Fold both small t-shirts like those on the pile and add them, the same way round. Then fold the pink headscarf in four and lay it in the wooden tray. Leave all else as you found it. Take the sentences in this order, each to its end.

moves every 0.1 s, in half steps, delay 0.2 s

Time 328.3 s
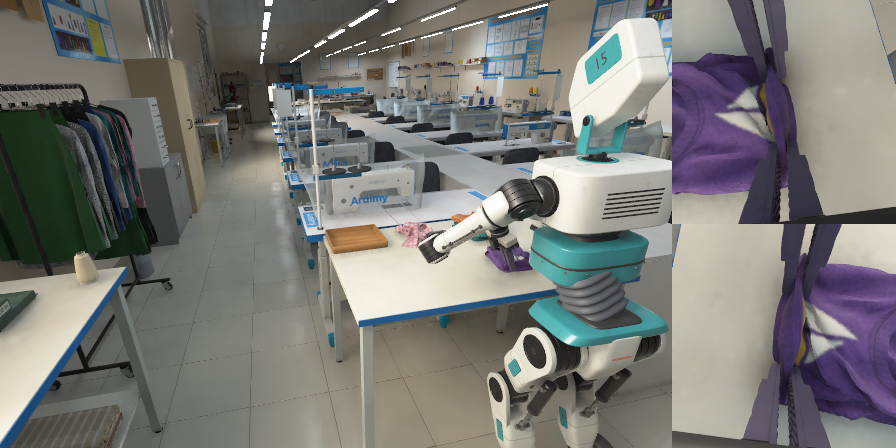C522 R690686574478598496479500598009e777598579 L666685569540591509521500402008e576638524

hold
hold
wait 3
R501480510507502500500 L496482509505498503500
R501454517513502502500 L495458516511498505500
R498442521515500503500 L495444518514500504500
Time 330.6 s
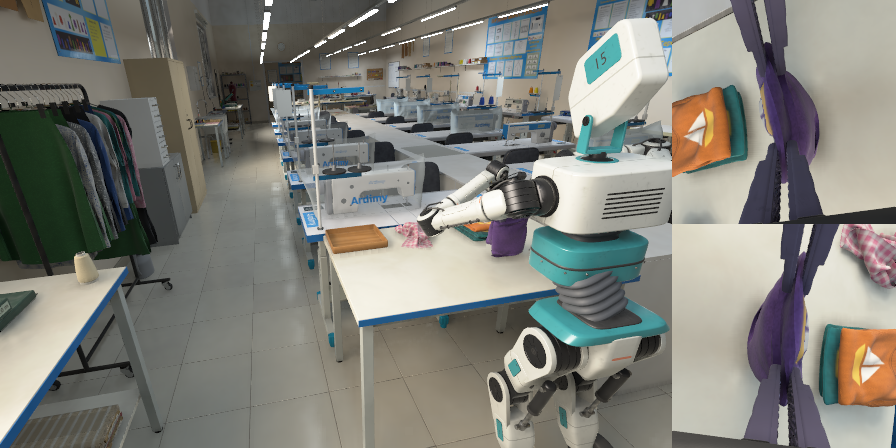C522 R687643601471591530481464591009e781578577 L661643595533586540520535409008e579621544

R499466552511500502500 L498466551511498502500
R499468552509500501500e496484499 L498470551509498501500
R499470552507500500500 L498470551509498501500
R498472554506500502500 L496472553
R497472555508500503500 L497472555506500502500
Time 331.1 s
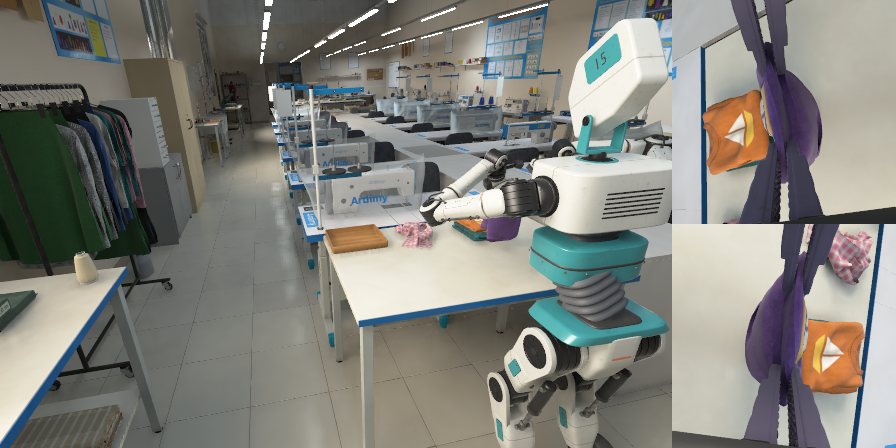C522 R687632616469587538481456588009e781574577 L661632610531582548519544412008e582615550

R496474557509498501500 L496474557508498503500
R498476558509498501500 L496476557509498501500
R498476558506500502500 L496478557509498501500
R496478560506500502500 L496478560
R497480563509500501500 L495480562506500502500
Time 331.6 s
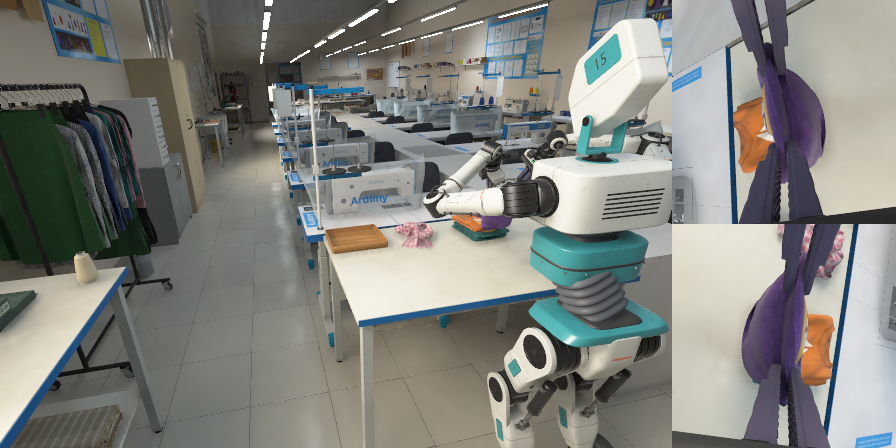C522 R686624631468585542481451585009e778573578 L660624625529580553520549415008e586609555

R496482564509500501500 L494482563509500501500
R496484564508500503500 L494484563509498501500
R495486566508498503500 L493486565508498503500e526486515
R497488563 L495492562506498502500e527490513
R498494539504500501500 L496496538
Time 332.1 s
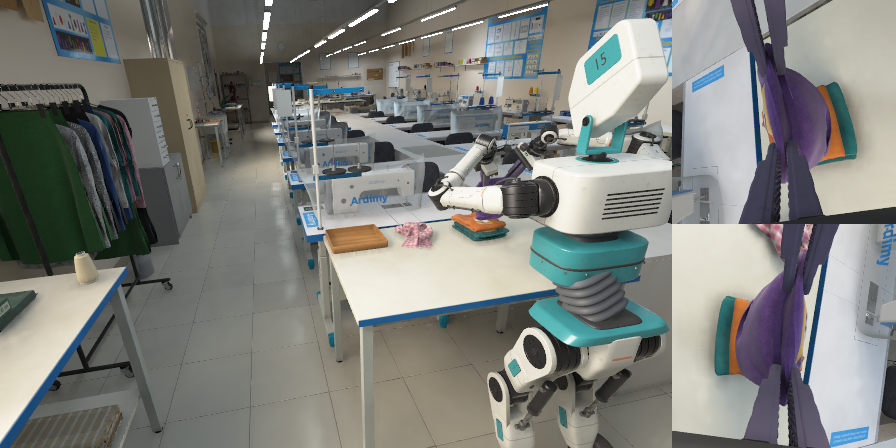C522 R684619648467582546481446582009e772573581 L659619642528577557520553418008e592603560

L497498512
hold
L500500500502500501500
hold
hold
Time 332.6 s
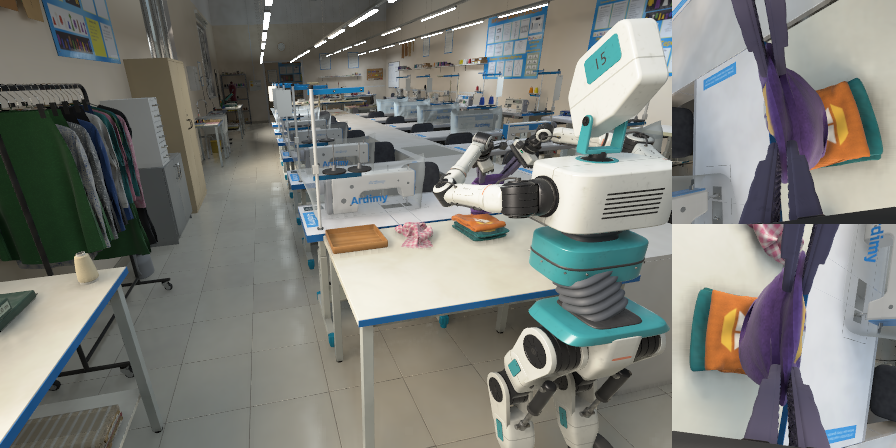C522 R684618657466581548481444581009e769574583 L659618651527576559520556419008e595602562

hold
hold
hold
hold
hold
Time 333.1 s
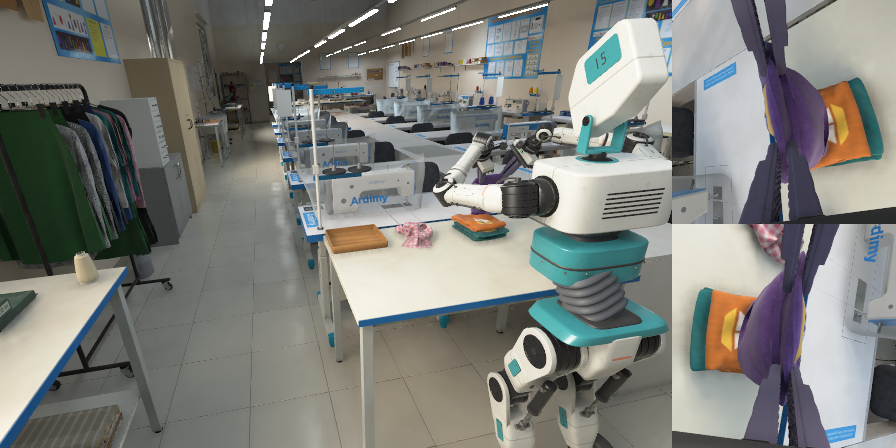C522 R684618657466581548481444581009e769574583 L659618651527576559520556419008e596602562

hold
hold
hold
R495494533509500501500 L496496531508498503500
R491490564515498503500 L493492562515498503500
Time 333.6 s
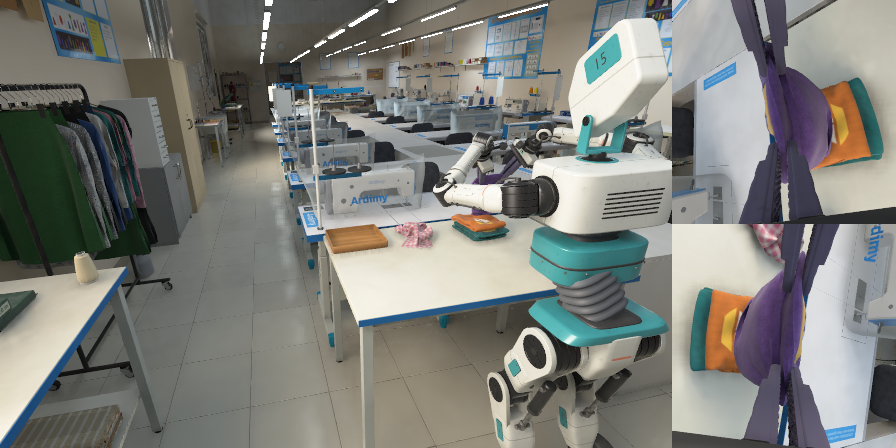C522 R684618657466581548481444581009e769574583 L659618651527576559520556419008e596602562

R489492574517498504500 L490492573517498504500
R489494572518498505500 L490492570518498505500
R489494567518498505500 L489492564518498505500
R489494564517498504500 L487496563519498503500
R486500565517498504500 L486500565517500504500
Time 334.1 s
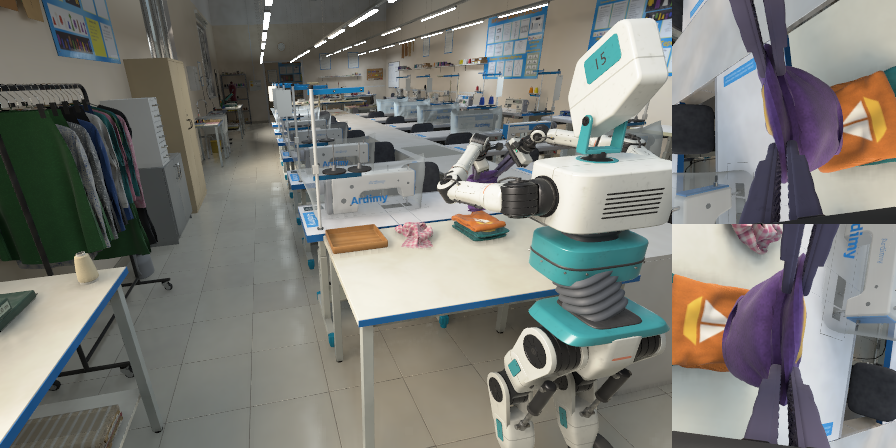C522 R682616671463574556481435574009e763576585 L657617665524570567519564426008e600599564

R485506567515500503500 L485504567514500504500
R484510564514502504500 L483510566514500504500
R485516559514500504500 L483518558515500503500
R487520544512500503500 L487520542513498502500
R492524526511500502500 L492522526511498502500
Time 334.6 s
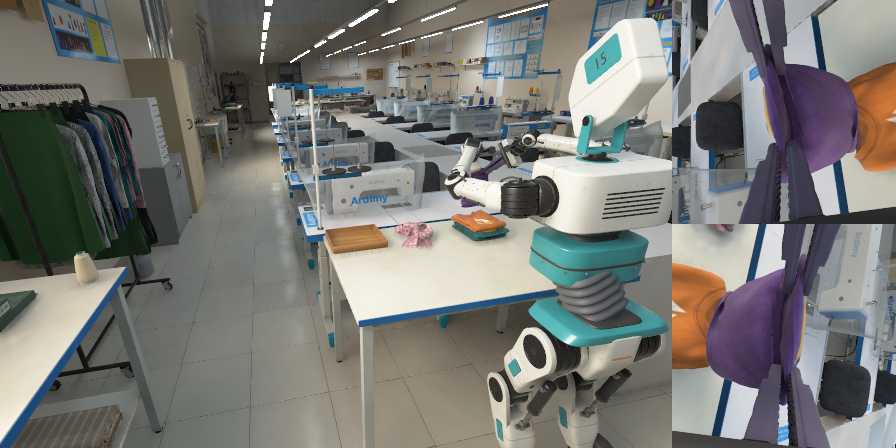C522 R678617689460566564483426565009e752580588 L653618683522562576517574435008e608597566

R497528512 L497528512508500503500
R499534504 L498534503
R500536500 L499536502
R501536498 L500536500
R502534497500500500500 L502534494497500501500
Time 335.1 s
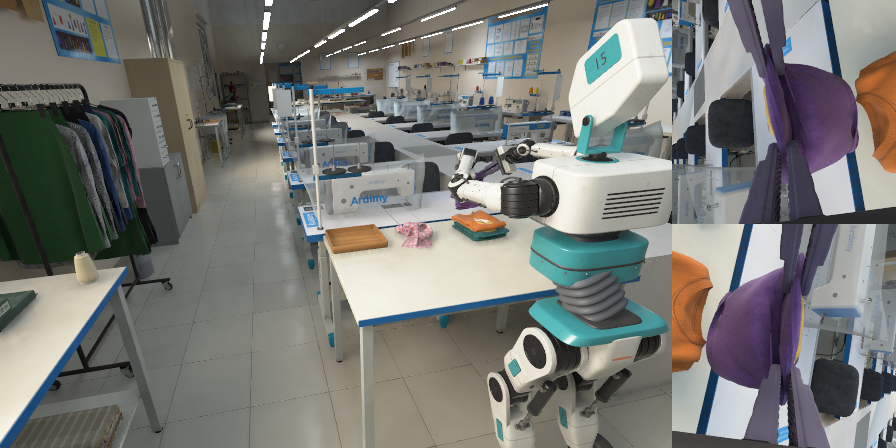C522 R676625696459561568483422560009e747586589 L651625689521556580516579441008e610600566

R503532492496500499500 L502532489496500499500
R505530482494500498500 L504532483494500498500
R508530474494500498500e523500498 L505530474494500498500
R508530469494500498500e528498497 L509530468494500498500e483530489
R508528467494500498500 L509530465494500498500e482530488
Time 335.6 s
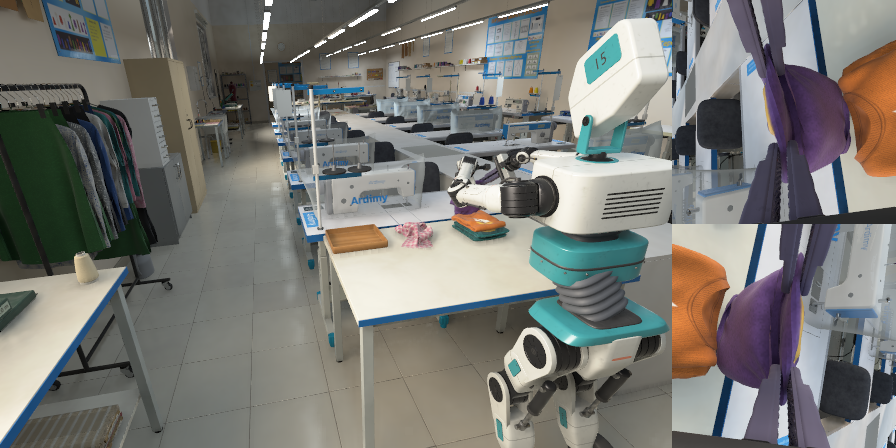C522 R676634694460563566483424562009e749590588 L651635687521559578517577438008e609604565

R509530468494500498500 L506530468492500497500e486526488
R509530468494500498500 L508530469492500497500e488520490
R508530469492500497500 L507530471493500500500e488518490
R507530471492500497500 L507530471493500500500
R509530472492500497500 L507530471492500497500
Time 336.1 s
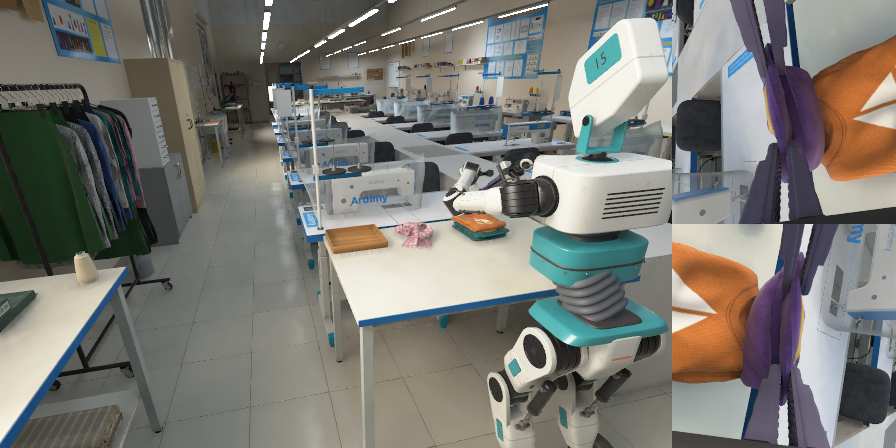C522 R679643685461567563482428567009e756590587 L654643678522563574519572433008e605612562

R509530472492500497500 L507530471492500497500
R507530471491500499500 L507530471492500497500
R507528471493500500500 L509528472494500498500
R508528469494500498500 L507528471493500500500
R508528469492500497500 L506528468491500499500
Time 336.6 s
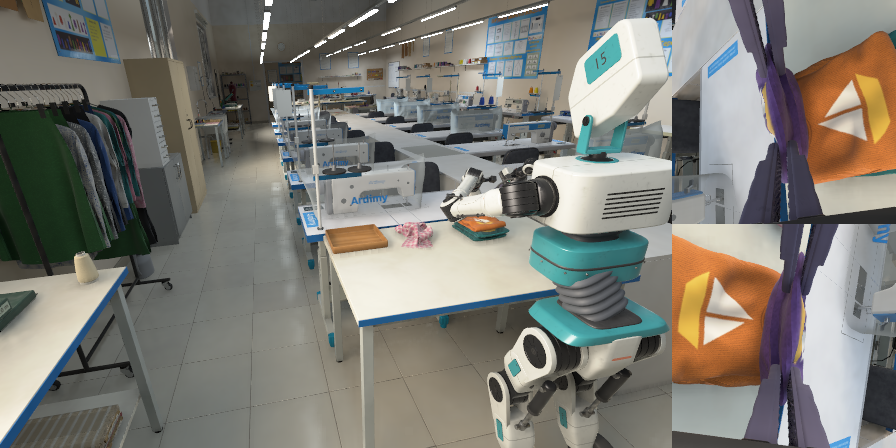C522 R681651677463573557481433572009e760592587 L656651670524568570520567428008e602616559

R508528469492500497500 L509528468492500497500
R509528468492498497500 L509528468492500497500
R509526468492500497500 L508524469492500497500
R509522468491500499500 L506522468492500497500
R508518469494500498500 L508520467494500498500
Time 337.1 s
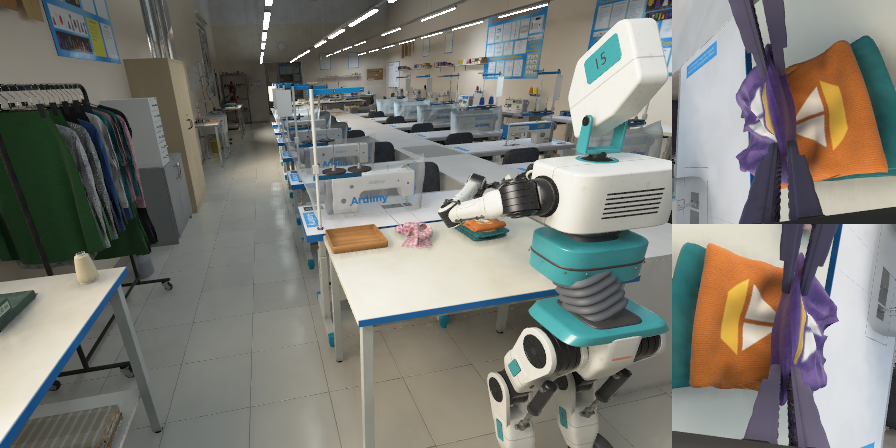C522 R683659668464577552479438576009e764594585 L658659662525572565521562424008e600621556

R508514469494500498500 L509518468493502500500
R509512468494500498500 L508514469
R508512469494500498500 L506510473496500499500
R505506482 L504506483
L502502494
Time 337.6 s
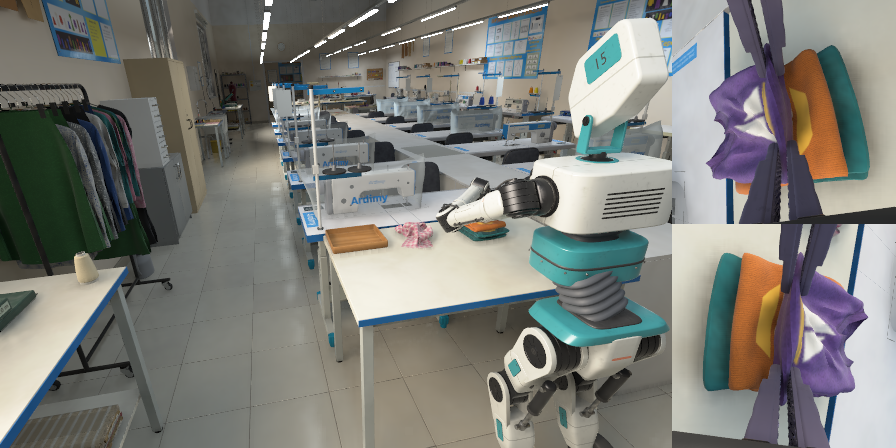C522 R686663660465580548479443580009e769594584 L661664653526575561521557421008e597624553

L501500498498500499500
L500500500
R500500500
R500500500500500500510 L500498500500500500510
R501500498498500499503 L501498498497500501504
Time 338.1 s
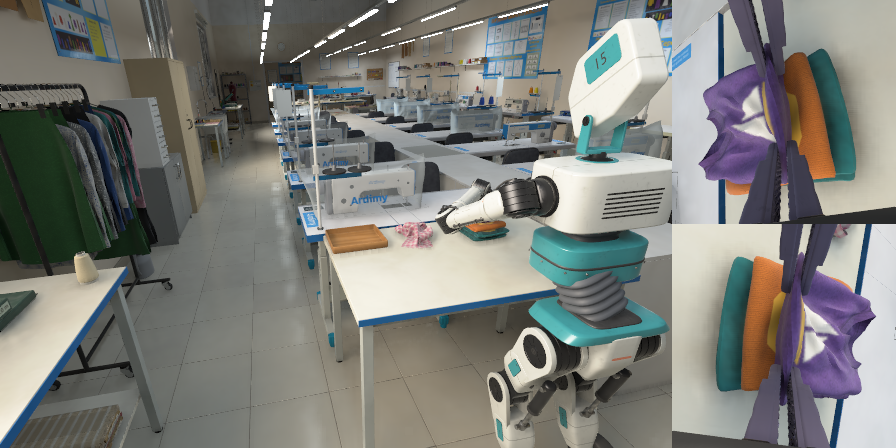C522 R686664657465581547479445580009e770594583 L661665651526576560521556420008e597625553

R501500496496498499515 L501500496496500499516
R501498496494498498500 L502498494494500498500
R502498494494500498517 L502498494494500498518
R501496491496500499500 L503496492494500498500
R502496489496500499532 L502494489496500499514
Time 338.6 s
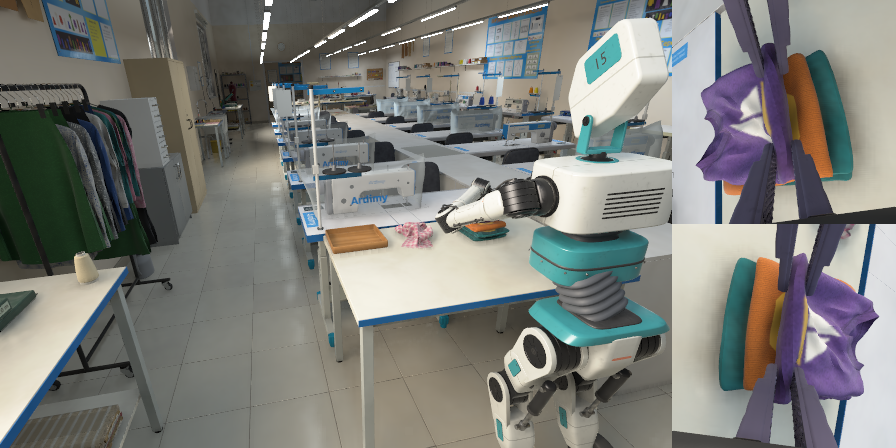C522 R687664657466583544478447582013e769594583 L661664650527577557522553418018e597624553

R502494489494500498500 L503492488496500499500
R503494488494500498507 L503494488494500498507
R503494485496500499500 L504494486
R504494483496500499503 L504492483496500499503
R507492478 L503490478496500499500
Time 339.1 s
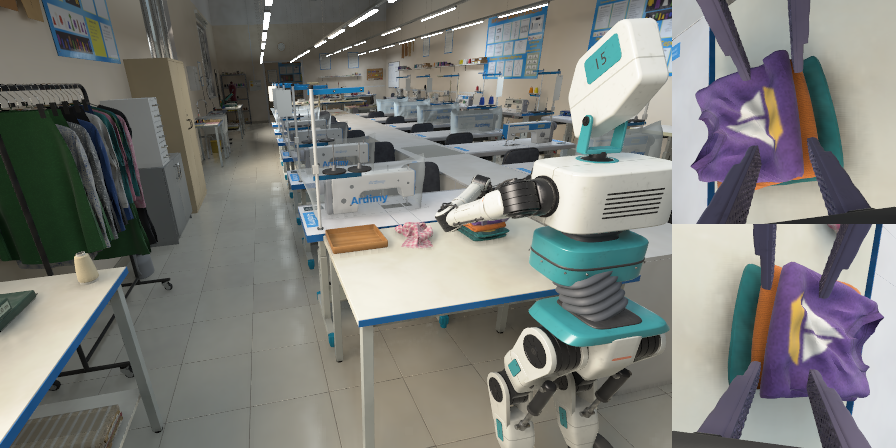C522 R687663654467585540477451584054e770593583 L662663647528580553523549416054e597623554

R509490475497500498504 L505488474497500498504
R510486471497500498500 L506488468497500498500
R509482468496500499504 L506486466496500499503
R512482467496500499500 L508480467496500499500
R511478469496500499500 L506476468e495502497
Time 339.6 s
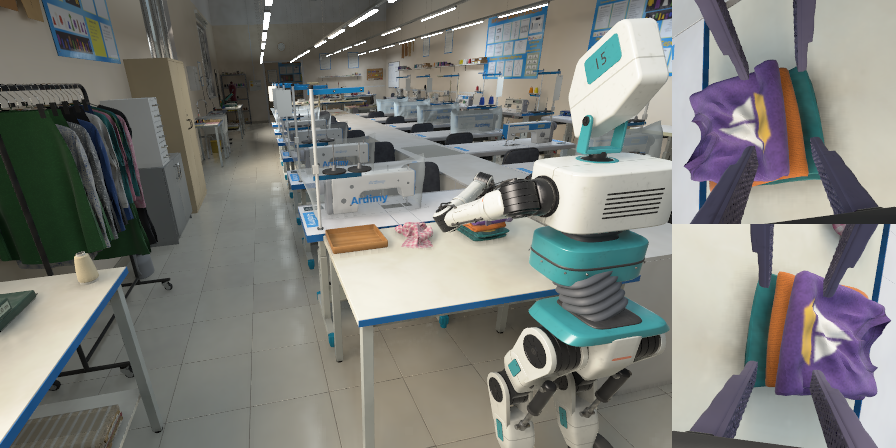C522 R689660647467587538477454586061e773591582 L663660641529581551523546414061e594623553

R511470472 L501470469497500501500
R511460472499498502500e524476489 L497462469
R513448473 L490448467
R515438474499498502500 L485438464
R516430472498498503500 L481430463
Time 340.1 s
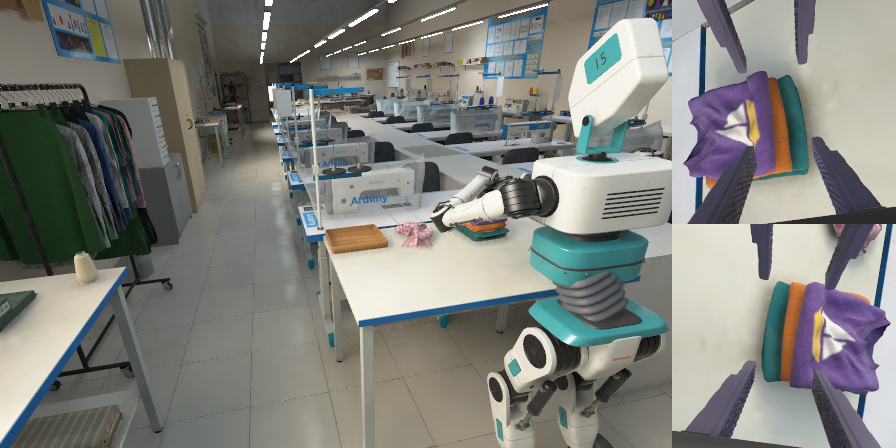C522 R692652639467588535477456587065e780586579 L664652632529582549523543413064e592622552

R517430475 L482430466
R510456485 L487456480
R502486497 L494486494
L499500502
hold
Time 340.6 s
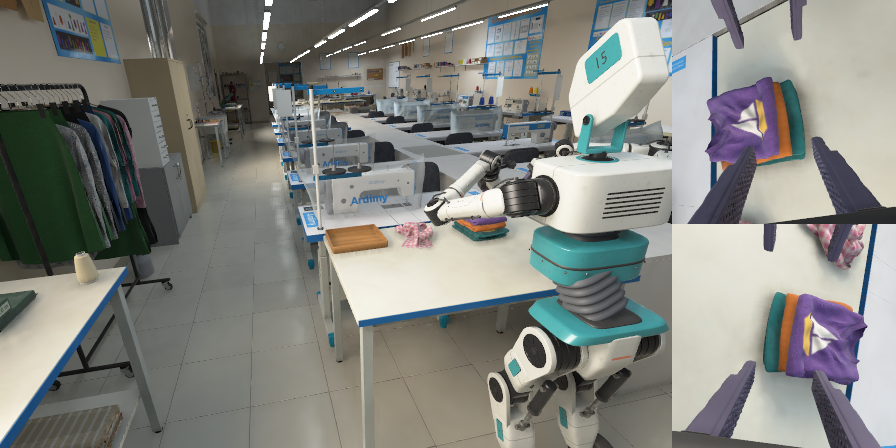C522 R696636633465587535477456587065e786580575 L660636623529582549523544413064e586616552

hold
B499500504
B498500510
B498500517
B497500523
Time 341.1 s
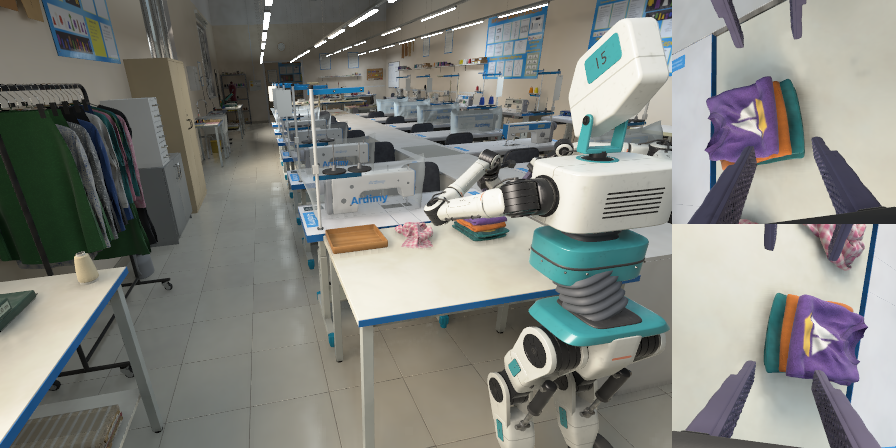C522 R696636633465587534476456587065e786580575 L660636623529583549523543413064e586616552

R498500499 B496500530
L498500499 B495500536
B494500543
B493500548
B493499554
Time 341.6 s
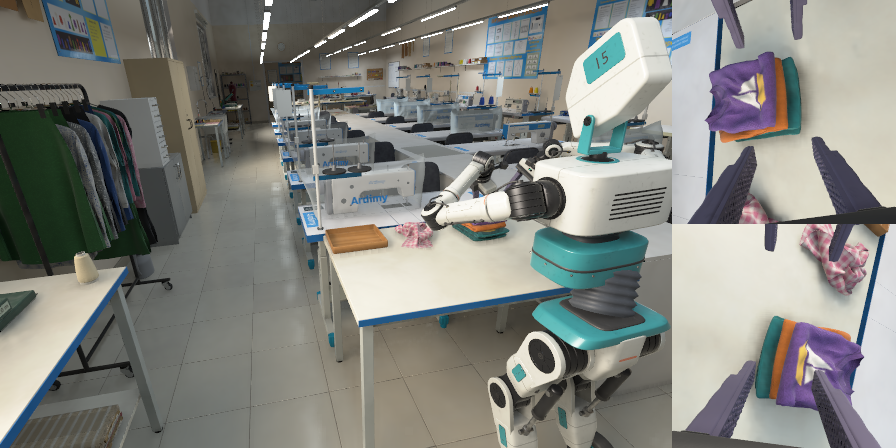C522 R684636631462587531469456584065e777580583 L649636619524583551531543415064e581616540

R498500499 B492499559
L498500499 B491499563
B491500567
B491500572
R499500502 B490499575
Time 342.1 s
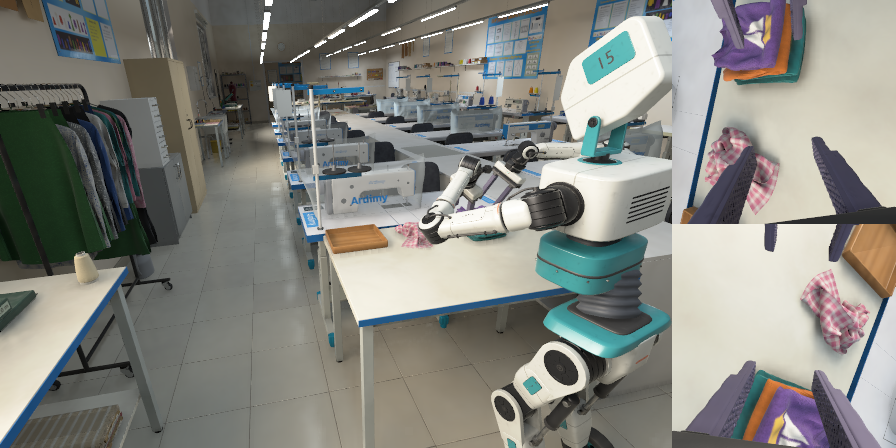C522 R656636624457587523452457576065e756580596 L624636605513583555547543423064e573616512

B489499577
B489499579
B489499581
B489499583
B489499583
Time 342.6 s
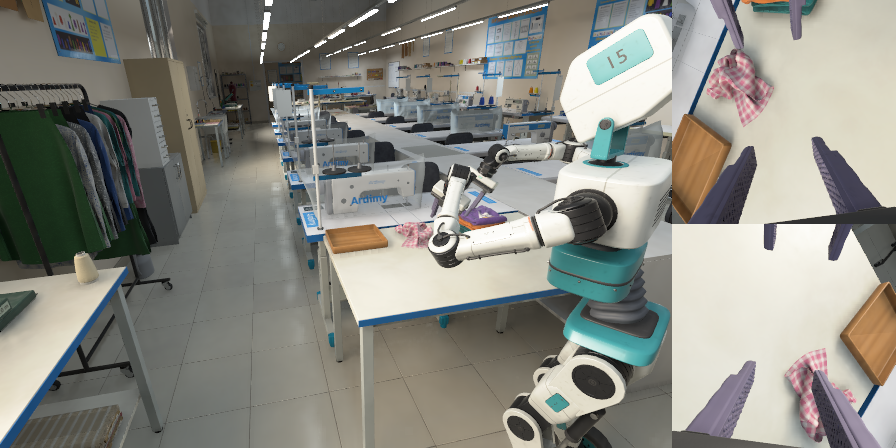C522 R617636603452587508431457558065e723580607 L593636574496582556569543442064e573616474

B489499583
B489499582
B489500581
B489500579
B490499576
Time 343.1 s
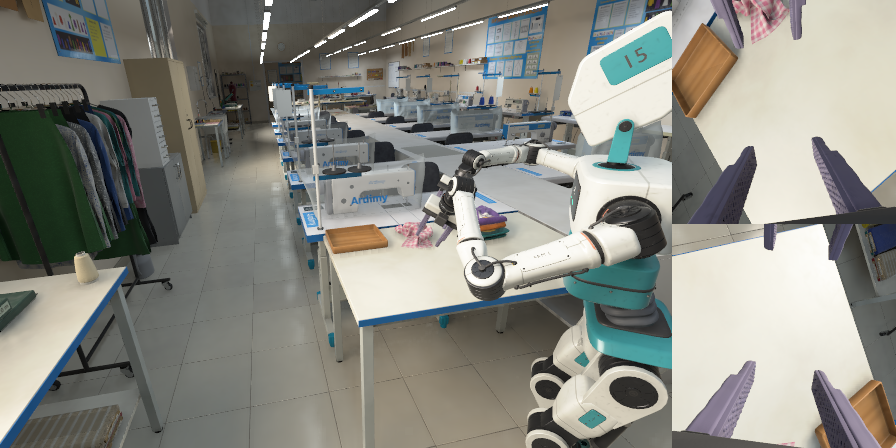C522 R586636570452587492416457533065e686580607 L572636535478582552584543467064e585616433

B490499573
B490499570
B491499567
B492500562
B492500557
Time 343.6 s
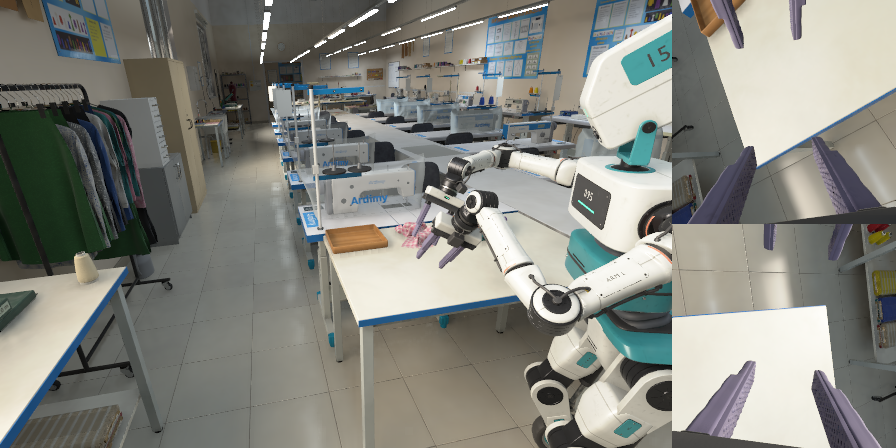C522 R569636532456587479410457507065e654580597 L566636495464582544590543492064e607616401

B493500552
B494499546
R501500503 L499500502 B495500540
B495500534
B496500528
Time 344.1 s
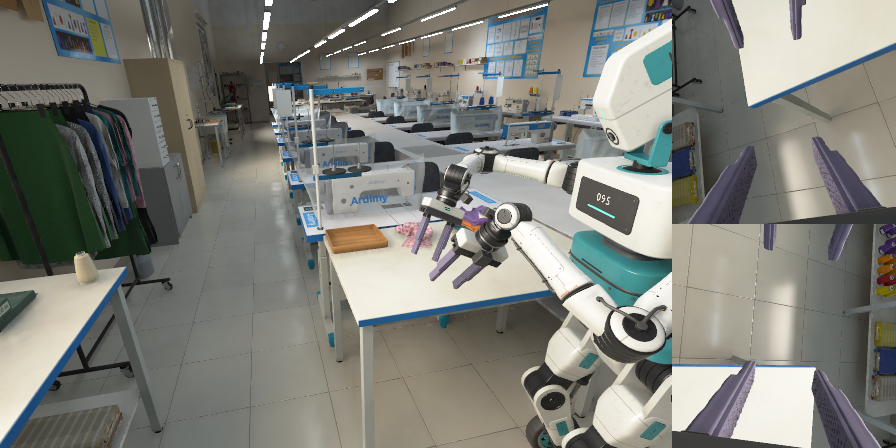C522 R563636503461587470411456488065e632580584 L568636465456582535589543511064e629616383

L501500503 B497500521
B498500514
R501500503 B499500508
R501500503 B503500503
B511500500
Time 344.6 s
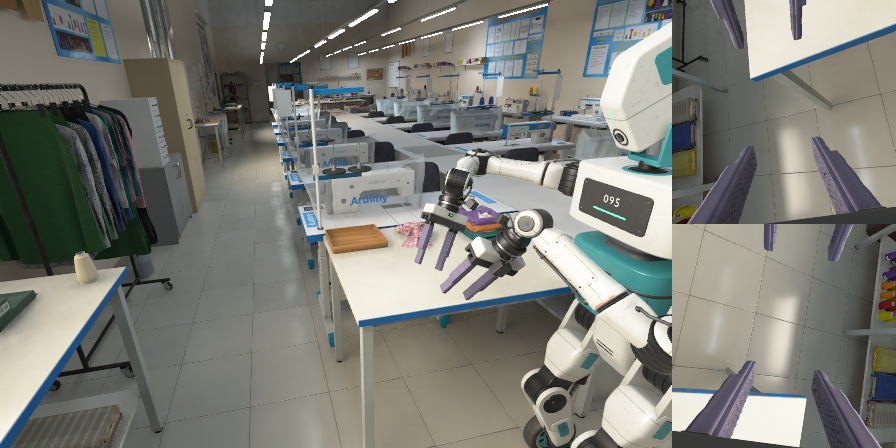C522 R563636490464587467412456480065e624580577 L571636453452582531588543520064e639616376

B523500499
B535500500
B545500500
B553500500
B559500500
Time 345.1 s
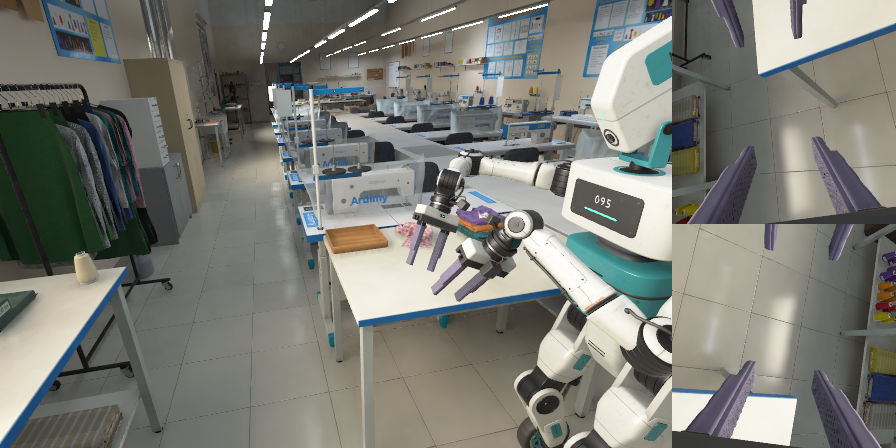C522 R556635488464587466413456479065e615580576 L565635451452582530588544521064e631616375

B562500500
B563500500
B562500500
B558500500
B551500500
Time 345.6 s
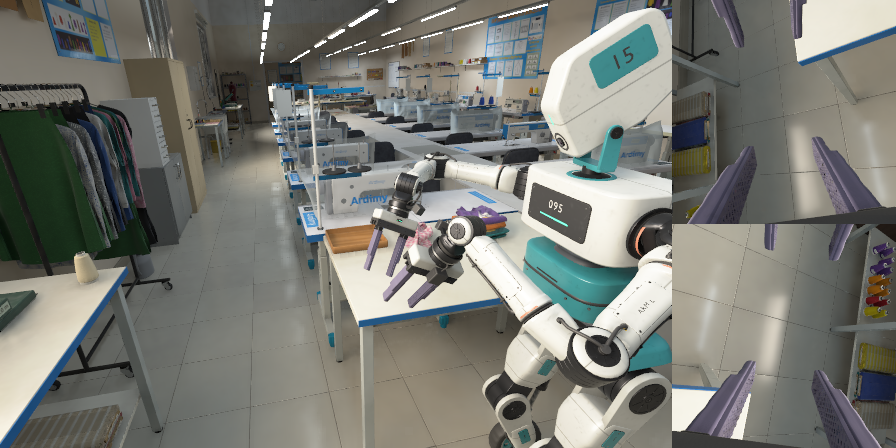C522 R525636483465587466412456479065e582580571 L534636447452583530588543521064e599616370

B543500500
R503498499 B534500500
B523500500
B510500500
B502500498
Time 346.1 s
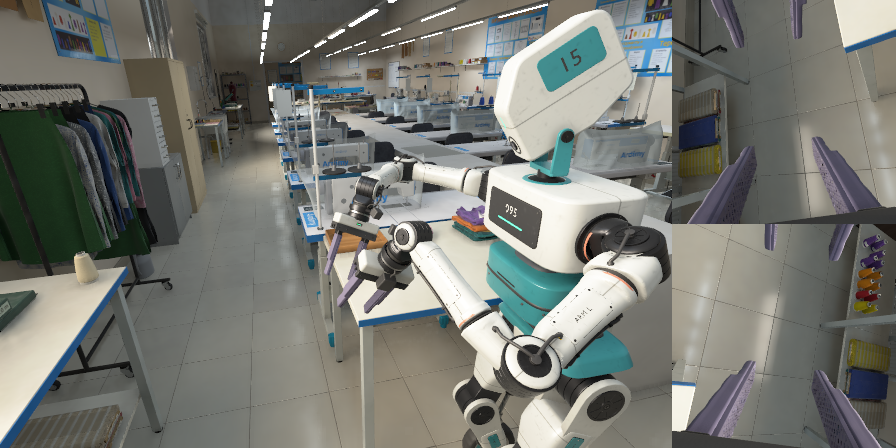C522 R495636479465587466412457479065e556580567 L503636443452583530588543520064e572616367

B500500492
B501500485
B502500478
R499500502 L499500502 B502500472
L501500503 B503500465
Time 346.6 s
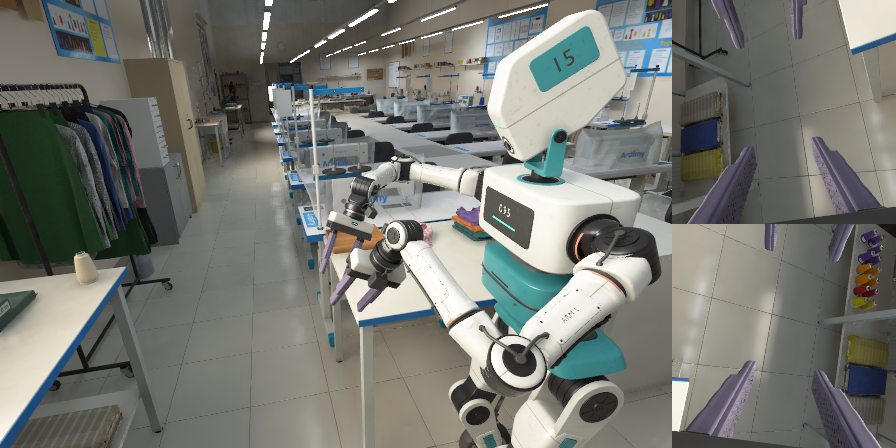C522 R493636482464587467412456481065e556580569 L500636445453582531588543518064e567616368

R501500503 B504500459
B504500453
B504500447
B504499442
B505499437
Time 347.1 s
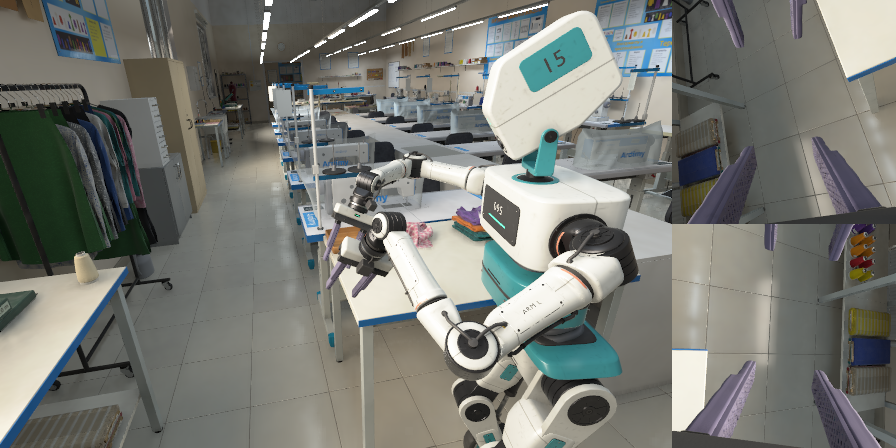C522 R495636503460587473410456494065e570580579 L498636465458583538590543506064e553616379

L501500503 B505500433
B505500429
B505500426
R502500501 B506500423
B506499421
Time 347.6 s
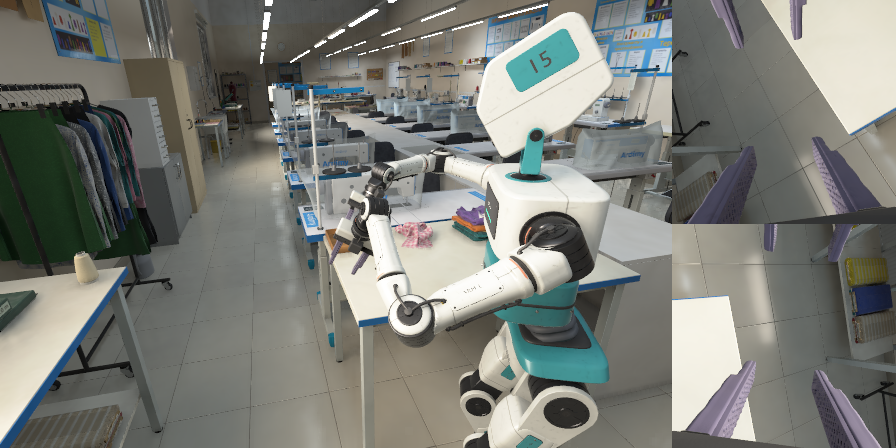C522 R507636536454587483412456516065e598580592 L500636499469583547589543483064e532616402

B506499419
B506500418
B506500417
R500500500 B506499417
B506499418
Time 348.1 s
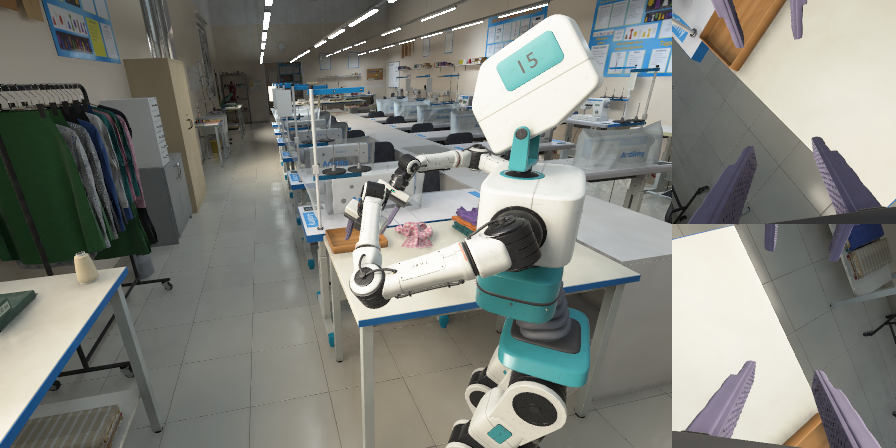C522 R532636572451587498421456542065e636580597 L514636539484583554579543457064e515616437

B506500420
B506500421
B506500423
B506500426
B505499430
